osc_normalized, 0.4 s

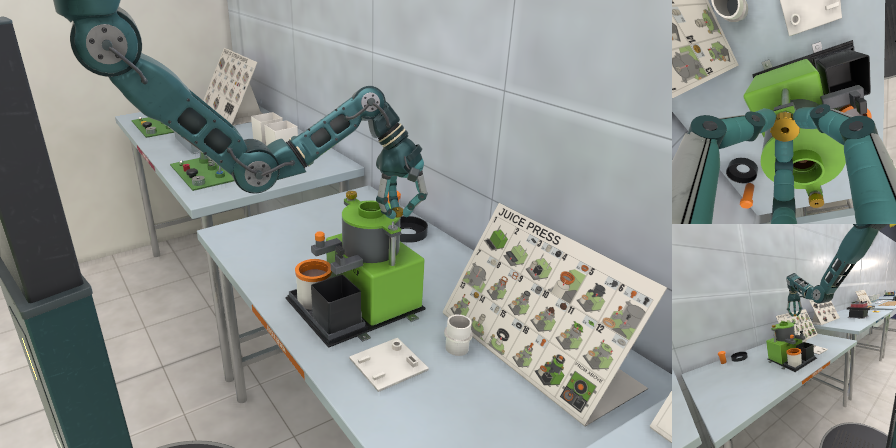R 560 -212 303, 0 0 -100, -53 85 0, 20, tips 0 -17 151, 16 9 151, -16 9 151. Base. Camera -247 -998 860, 55 69 -46, 77 -64 -2

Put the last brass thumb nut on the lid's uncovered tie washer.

[0.038, 0.107, -0.091, 0.000, -0.001, 0.051, 0.93, 0.000, 0.000, 0.000, 0.000, 0.000, 0.000, 0.000, 0.000, 0.000, 0.000, 0.000, 0.000]
